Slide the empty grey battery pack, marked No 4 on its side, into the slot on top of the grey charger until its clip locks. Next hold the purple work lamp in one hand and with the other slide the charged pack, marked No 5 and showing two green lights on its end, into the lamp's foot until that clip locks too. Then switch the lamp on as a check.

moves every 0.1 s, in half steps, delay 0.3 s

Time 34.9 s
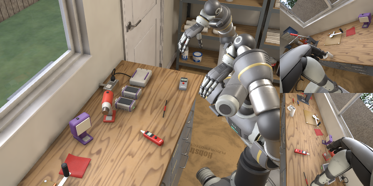C538 R557675559500600500408500461081t513490603i518589604m503590605r489590602l476588586e614690606 L565672474500600500592500540081t513510603i518411604m503411605r489410602l476412586e596657410

hold
Rt500499500i500502500
Rt500493497i500508496m500505498r500502499
Rt499487493i500515491m500512493r500508496l500504497
Rt500483489i500518488m500516490r500515490l499508494
Rt499486489i500515489m500515489r500516489l498514487
Ri500510491m500510492r500510492l498515486
Ri500508492r500507494
Rt500499498
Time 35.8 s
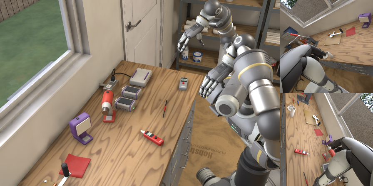C538 R557675559500600500408500461081t512480599i518598600m503598601r489595600l477589585e614690606 L565672474500600500592500540081t513510603i518411604m503411605r489410602l476412586e596657410

Rt501500499i500498500m500499500r500501500l500501499
R495506504500504500500t501503503i500488509m500495504r500495504l502495505
R485516512502512499500t501506506i500486510m500492506r500491507l502492508
R475528519503520497500t501509508i500491507m500490508r500489508l501491509
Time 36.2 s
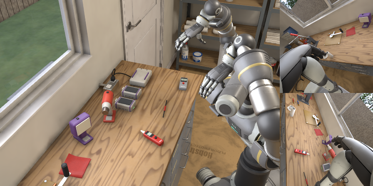C538 R557675559500600500408500461081t511469589i518612589m503611591r489610588l474605571e614690606 L565672474500600500592500540081t513510603i518411604m503411605r489410602l476412586e596657410

R465538527505528496500t500509507m500495504r500495504l500498502
R459546534505532496500t500507504i500497501m500495503r500495503l500497502e485518512
R456550537505536496500t500503502i500495502m500498501e479520514
R454550538504538494500t500511503i500489504m500493502
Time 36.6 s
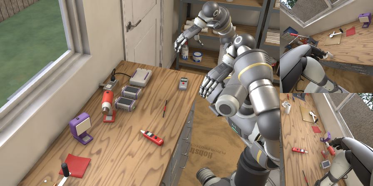C538 R555677560500600501406501466081t512473593i518600598m503604596r489604594l476598577e615690606 L565672474500600500592500540081t513510603i518411604m503411605r489410602l476412586e596657410

R453550536504538494500t500497498i500501500m500498501
R455550535505536496500t500499499
R454550538505536496500t500507502i500498500m500499500
R455552539507538495500t501524506i500487504m500494501
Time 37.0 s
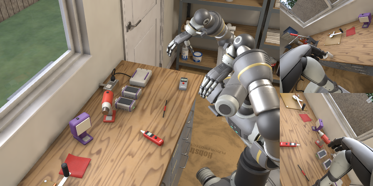C538 R546687568504600503401505491081t513482599i517595601m503598600r489598598l477593582e613693608 L565672475500600500592500540081t513510603i518411604m503411605r489410602l476412586e596657410

R454552538507538495500t500498499i500502499m500501500e474496505
R453550536505536496500t500490497m500503500l499503498e462502511
R451552536505536496500e465494504
R454552538507538495500e470482498
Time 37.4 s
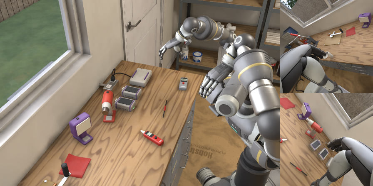C538 R536698576510599505402509519081t513488601i517592602m503595601r489597598l477592583e613691607 L565672475500600500592500540081t513510603i518411604m503411605r489410602l476412586e596657410

R456550537507538495500l501500500
R454550538505536496500l500499500
R454550538505536496500e457476492
R453552536505536496500e453472487
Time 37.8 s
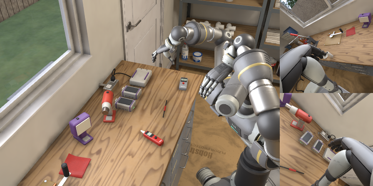C538 R525711585515599505413511549081t513483600i517596600m503597601r489597598l476595581e605690608 L565672474500600500592500540081t513510603i518411604m503411605r489410602l476412586e596657410

R454550538505538496500
R454550538505538496500l500502498
R455552539505536496500
R454552538507536495500
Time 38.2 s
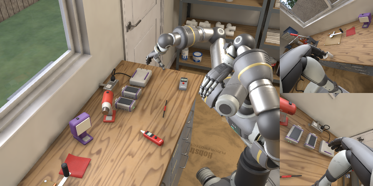C538 R517721592520598504428511568081t513483600i517596600m503597601r489597598l477592583e596684607 L565672475500600500592500540081t513510603i518411604m503411605r489410602l476412586e596657410

R454550538507536495500
R452550538505536496500
R452550538505538496500
R454552538504538494500
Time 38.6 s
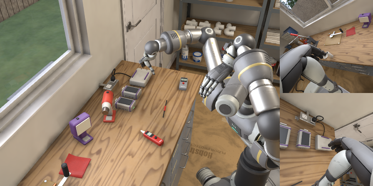C538 R505733601525597502453510588081t513483600i517596600m503597601r489597598l477592583e582684606 L565672475500600500592500540081t513510603i518411604m503411605r489410602l476412586e596657410

R456552537504536494500e428524483
R456550537505534496500e428520477
R457546534508534497500e430528476
R459546534505534496500e431534473
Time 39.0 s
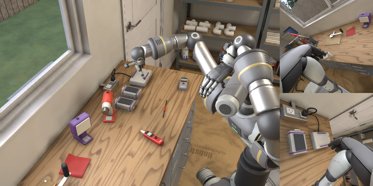C538 R495744610528596497480508598081t513483600i517596600m503597601r489597598l477592583e565692605 L565672474500600500592500540081t513510603i518411604m503411605r489410602l476412586e596657410

R461546535505532496500e430526465
R465546532505530496500e426518454
R466544529505530496500e422520443 Le500500500
R468548528505528496500e420534437
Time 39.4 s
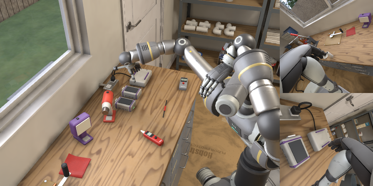C538 R486754617530595493507505600081t513483600i517596600m503597601r489597598l477592583e550697600 L565672474500600500592500540081t513510603i518411604m503411605r489410602l476412586e596657410

R474552522504522499500e435544449
R484552516504518499500
R496544508
R504536501 L500500500
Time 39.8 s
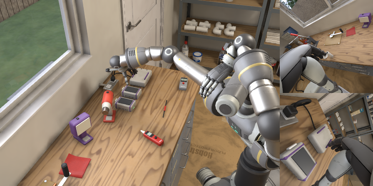C538 R479764624531594489529501596081t513483600i517596600m503597601r489597598l477592583e534703588 L565672474500600500592500540081t513510603i518411604m503411605r489410602l476412586e596657410

R508520499500500500500
hold
R500502500
hold
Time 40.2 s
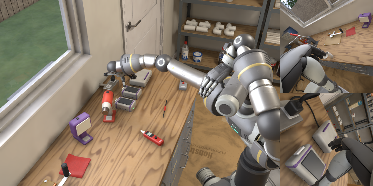C538 R477774625531594488537500593081t513483600i517596600m503597601r489597598l477592583e528710583 L565672474500600500592500540081t513510603i518411604m503411605r489410602l476412586e596657410

R500500500
hold
R502500499
R506516498
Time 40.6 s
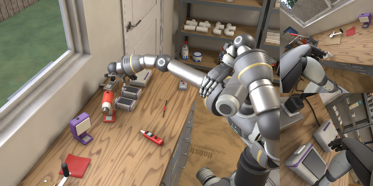C538 R477775625531594488537500593081t513483600i517596600m503597601r489597598l477592583e528711583 L565672474500600500592500540081t513510603i518411604m503411605r489410602l476412586e596657410

R509532497
R514542497
R516542497
R513538495
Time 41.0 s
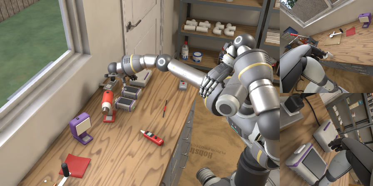C538 R478776625531594488537500593081t513483600i517596600m503597601r489597598l477592583e528711584 L565672474500600500592500540081t513510603i518411604m503411605r489410602l476412586e596657410

R509530497
R506518498
hold
hold
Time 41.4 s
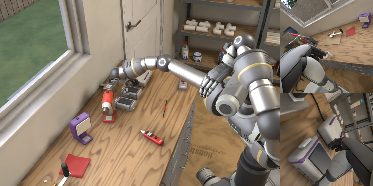C538 R481785624531594488537500593081t513483600i517596600m503597601r489597598l477592583e529712586 L565672474500600500592500540081t513510603i518411604m503411605r489410602l476412586e596657410

hold
Rt500503502i500498502m500497502r500498502l499494504
Rt500507504i500495504m500494504r500494504l499492505
Rt500509504i500492504m500491503r500491504l500491505
Rt500511503i500489504m500489502r500490502
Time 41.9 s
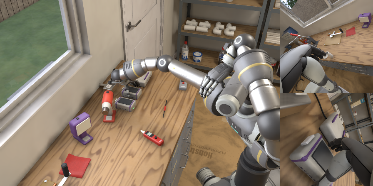C538 R482787624531594488537500593081t513483600i517596600m503597601r489597598l477592583e529713586 L565672474500600500592500540081t513510603i518411604m503411605r489410602l476412586e596657410

Rt500511502i500491502m500489501r500490501l500496502
Rt500497499i500501499m500494500r500490500l500497501
Rt500495498m500495500r500495500
Rm500495500r500495500
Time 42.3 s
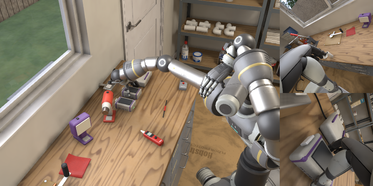C538 R482787624531594488537500593081t513491603i517588605m503587605r489588602l477580590e529713586 L565672474500600500592500540081t513510603i518411604m503411605r489410602l476412586e596657410

Rt500514503i500493502r500499500l500502499
Rt501534503i500483503m500493500
Rt502549497i500475502m500489499
Ri500476502m500488499
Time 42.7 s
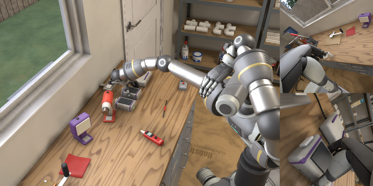C538 R482787624531594488537500593081t513488602i517586605m503580605r490579602l477577591e529713586 L565672474500600500592500540081t513510603i518411604m503411605r489410602l476412586e596657410

Rt503549496i500471498m500480497r500491500l500499501
Rm500479497l500496502
Rt504549496l500494502
Ri499475498r500491500
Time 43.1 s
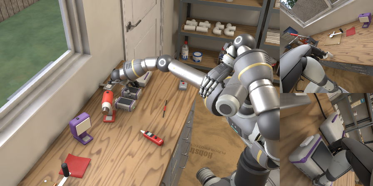C538 R482787624531594488537500593070t512497604i517581606m503578605r490580602l477579590e530713586 L565672474500600500592500540081t513510603i518411604m503411605r489410602l476412586e596657410

hold
R499494498
R499474498
R502448499501500502500t500548495r501491500
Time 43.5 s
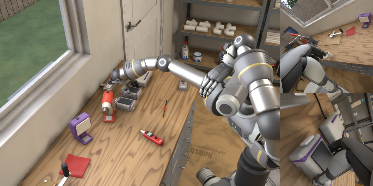C538 R482787624531594487537500593069t513497605i517578606m503578605r489579602l477574592e530713586 L565672474500600500592500540081t513510603i518411604m503411605r489410602l476412586e596657410

R506424500498496507500
R513422500498492513500t497547495
R517448500496488518500e565458545 Le500500500
R518474498495486521500t495547495i501474499e561464540
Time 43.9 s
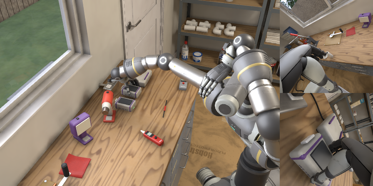C538 R482783624531594487537500593068t516497605i516579606m503578605r489578602l477573592e532710588 L565672475500600500592500540081t513510603i518411604m503411605r489410602l476412586e596657410

R518486496494484525500e564458532
R522490496493484528500e566452525
R527492499492482531500e572454523
R530496500492482531500e576464524
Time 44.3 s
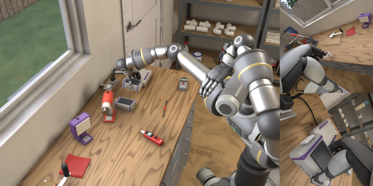C538 R485770624520597487529507595068t515497605i517579606m503578605r489578602l477573592e545700597 L565672475500600500592500540081t513510603i518411604m503411605r489410602l476412586e596657410

R528498501492482531500
R527496499492482531500t496547495r501490501
R527496499492482531500
R527498499492480531500
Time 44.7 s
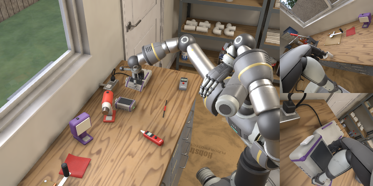C538 R489770623500598482513517598069t514497605i517579606m503578605r489578602l477573592e560692603 L565672475500600500592500540081t513510603i518411604m503411605r489410602l476412586e596657410

R527500499492480531500
R527500499492482531500t499546496m501478497r501491500
R527498499492482532500
R528498501492480532500
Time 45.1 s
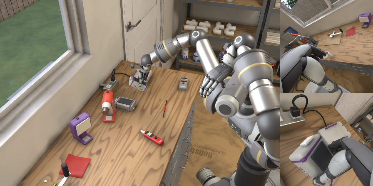C538 R494770623483596476497524597069t511498605i517579606m503579605r489579602l477573592e574685605 L565672475500600500592500540081t513510603i518411604m503411605r489410602l476412586e596657410

R527500499490480531500
R525500500492482531500
R525500500492482531500
R525502498490480531500t501546496e523498500
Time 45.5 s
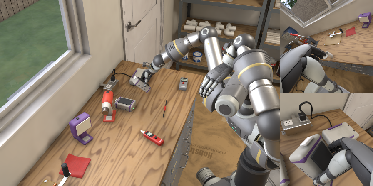C538 R500770622464587465474526593069t511497605i518579606m503579605r490579602l477573592e588683606 L565672475500600500592500540081t513510603i518411604m503411605r489410602l476412586e596657410

R523502500492480532500e486474486
R524500502494482532500e479478488
R526502495490480531500t502545496r500490501e496504501
R525500498491482533500e511522513
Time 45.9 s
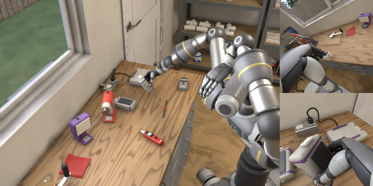C538 R505770621451574453455525586069t510497605i518579606m503579605r490579602l477573592e597684606 L565672475500600500592500540081t513510603i518411604m503411605r489410602l476412586e596657410

R525502500492482532500e512530517
R523502500492480531500t503545496r501491500e510534518
R521504499491480529500
R520504497492482526500
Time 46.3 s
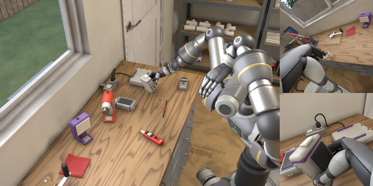C538 R510770621443558442439517577069t511497605i518579606m503579605r489579602l477573592e595684606 L565672474500600500592500540081t513510603i518411604m503411605r489410602l476412586e596657410

R518508498493486524500
R515514499495488521500
R508522499496492514500
R504528499498496507500
